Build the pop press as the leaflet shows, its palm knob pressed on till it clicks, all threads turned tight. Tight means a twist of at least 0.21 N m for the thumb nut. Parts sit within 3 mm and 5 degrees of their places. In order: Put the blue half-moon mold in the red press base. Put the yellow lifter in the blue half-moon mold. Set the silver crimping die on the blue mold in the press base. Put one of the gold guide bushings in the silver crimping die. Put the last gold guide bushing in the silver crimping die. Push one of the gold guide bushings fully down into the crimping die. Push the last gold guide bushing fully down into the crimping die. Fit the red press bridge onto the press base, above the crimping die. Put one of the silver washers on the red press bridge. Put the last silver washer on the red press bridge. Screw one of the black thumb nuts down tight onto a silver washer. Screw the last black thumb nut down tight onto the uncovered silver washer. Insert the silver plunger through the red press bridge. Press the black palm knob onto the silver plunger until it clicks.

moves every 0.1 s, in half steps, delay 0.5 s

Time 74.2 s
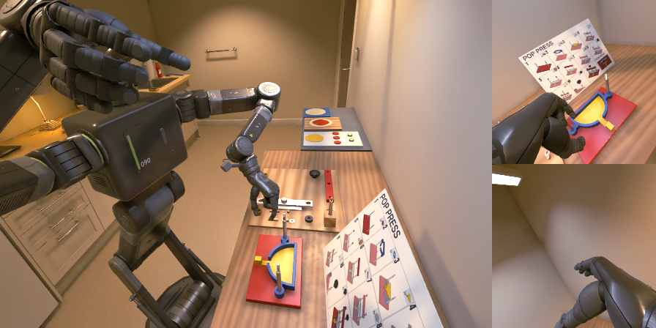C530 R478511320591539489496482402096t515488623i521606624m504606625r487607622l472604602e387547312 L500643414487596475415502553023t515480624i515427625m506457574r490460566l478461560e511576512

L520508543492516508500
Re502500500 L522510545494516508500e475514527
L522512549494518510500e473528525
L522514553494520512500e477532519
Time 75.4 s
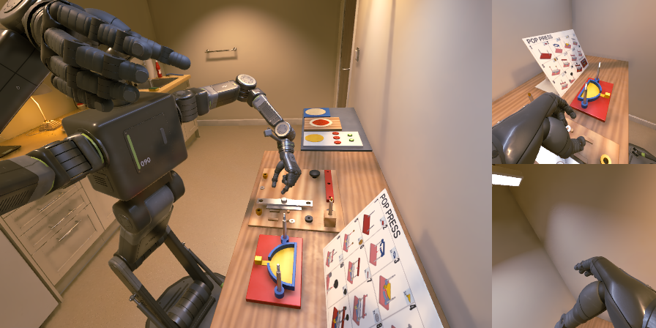C530 R477511320591539489496481402096t515488623i521606624m504606625r487607622l472604602e388547312 L516647453450581470448500585023t515480624i515427625m506457574r490460566l478461560e489576547

hold
hold
L496498500500500500500
L498498500
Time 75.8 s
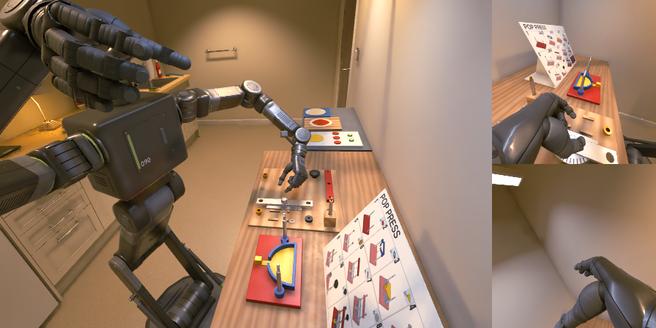C530 R478511320591539489496481402096t515488623i521606624m504606625r487607622l472604602e388547312 L522657466435572476465500594023t515480624i515427625m506457574r490460566l478461560e495582540

hold
hold
hold
hold
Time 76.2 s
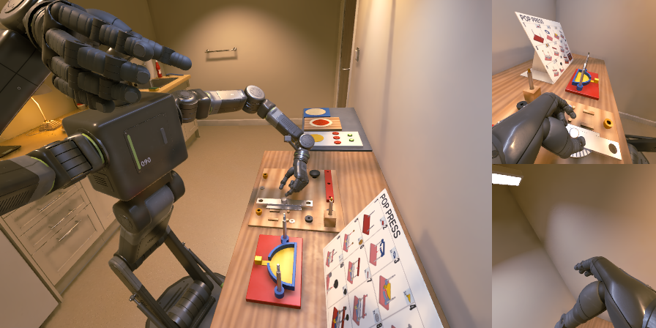C530 R478511320591539489496481402096t515488623i521606624m504606625r487607622l472604602e388547312 L522662467433571477468500595023t515480624i515427625m506457574r490460566l478461560e497586537

L498498498
L498498496
hold
hold
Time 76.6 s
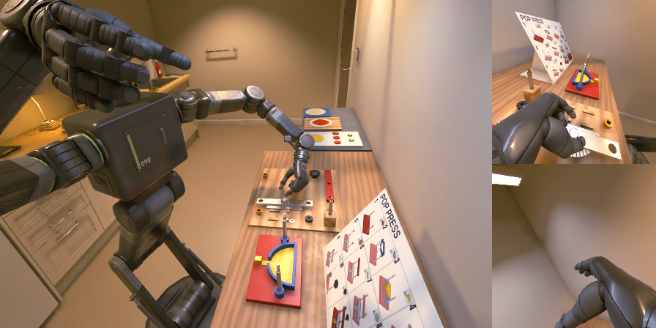C530 R478511320591539489496481402096t515488623i521606624m504606625r487607622l472604602e388547312 L522662467433570477468500595023t515480624i515427625m506457574r490460566l478461560e497586537

L498498500
hold
L498512498
L500536496502502500500e503530486
L500550494e503544480
L498548496e499542484
L498532498e498528490
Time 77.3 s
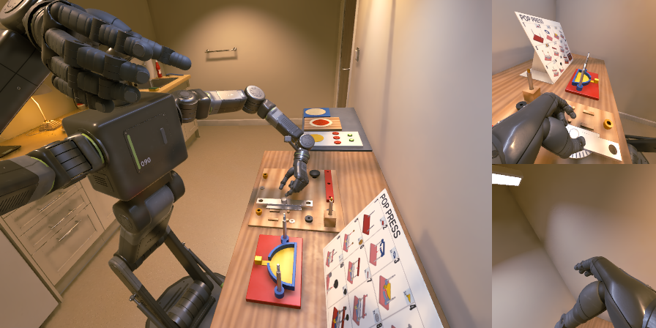C530 R478511320591539489496481402096t515488623i521606624m504606625r487607622l472604602e388547312 L522662466433570477468500595023t515480624i515427625m506457574r490460566l478461560e497586537

hold
hold
hold
hold
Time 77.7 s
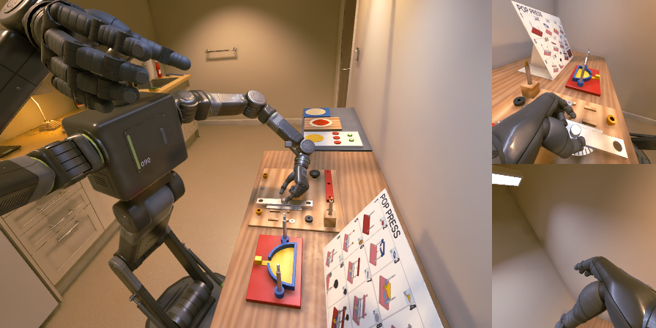C530 R478511320591539489496481402096t515488623i521606624m504606625r487607622l472604602e388547312 L522669466432570478469500595023t515480624i515427625m506457574r490460566l478461560e497591535

Lt501497500i500502500
Lt501495500i500504500
Lt500495500
Lt500496500i500504500
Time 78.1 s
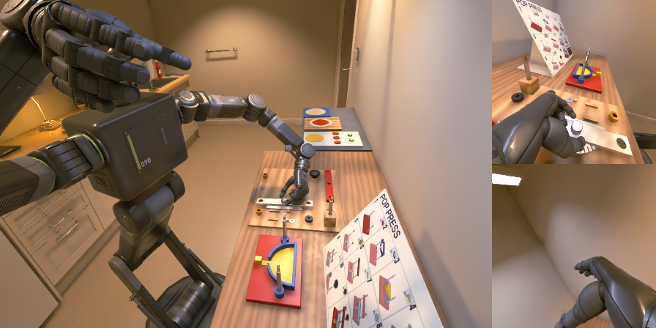C530 R478511320591539489496481402096t515488623i521606624m504606625r487607622l472604602e388547312 L522672466433571478469500595023t515480624i515427625m506457574r490460566l478461560e497595533

Lt500496500i500504500
Lt500496500i500504500
Lt500496500i500504500
Lt500496500i500504500
Lt500501500i500504500
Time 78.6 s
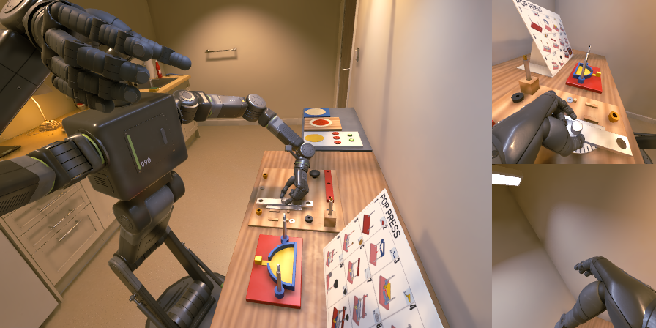C530 R478511320591539489496481402096t515488623i521606624m504606625r487607622l472604602e388547312 L522672466433571478469500595017t515475624i516430625m506457574r490460566l478461560e497595533

Lt500497499i500503499
Lt501490497i501508497m500500498r500500498l501499498
Lt501483495i502514495m500500497r500500497
Lt501483495i502515495m500500497r500500497l501500497
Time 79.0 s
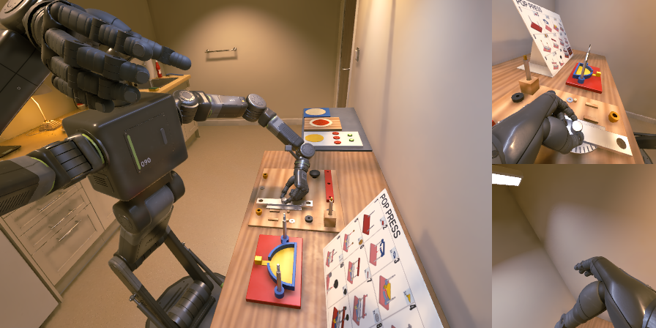C530 R478511320591539489496481402096t515488623i521606624m504606625r487607622l472604602e388547312 L522672466433571478469500595010t515471625i516435625m507457574r490460566l478461560e497595533

Lm500500497r500500497l501500497
Lm500500497r500500497
Lm500500497r500500497l500500498
Lt502484495m500500497r500500497l500500498
hold
Lm500500497r500499497l500499498
